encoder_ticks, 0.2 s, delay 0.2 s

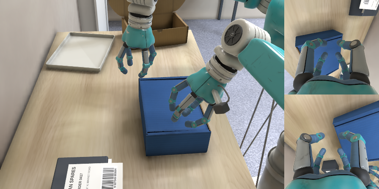R joints 101 42 -73 78 97 -92 -48, 555 -127 132, 10 2 -99, -27 96 -1, 50, tips 0 -32 123, 32 0 123, 0 32 123, -32 0 123. L joints 95 47 -68 114 -109 86 123, 494 83 128, 49 -10 -87, 73 59 35, 37, tips 0 26 123, 24 0 122, 0 -24 123, -24 0 123. Torso joints 309. Base. Camera 698 552 573, -18 -77 -61, -97 23 0
3197,2528,1216,2935,3149,1006,1499,50,0,-32,123,32,0,123,0,32,123,-32,0,123,3132,2581,1278,3347,809,3029,3451,37,0,26,123,24,0,122,0,-24,123,-24,0,123,309,0,0,2048

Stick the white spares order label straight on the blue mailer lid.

3158,2628,1247,3077,3138,1033,1348,50,0,-32,123,31,0,123,0,32,123,-32,0,123,3053,2683,1264,3342,652,2893,3371,34,0,25,123,25,0,123,0,-25,123,-25,0,123,309,0,0,2048
